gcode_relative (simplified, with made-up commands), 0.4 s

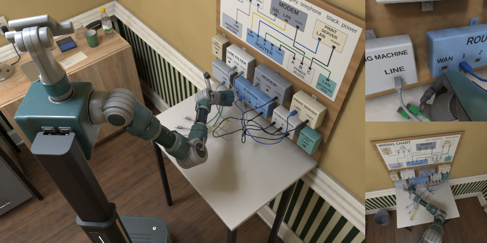R 537 -506 57, 61 8 -79, 13 -99 0, 0, tips 14 42 124, 17 53 125, 6 43 68, -10 41 60, -22 41 55. Base. Camera -626 -485 1248, 64 11 -76, 8 -99 -8

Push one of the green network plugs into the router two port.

G91 G1 X0.1 Y0.1 Z-5.4 A0.2 B0.3 C0.0 S0.0
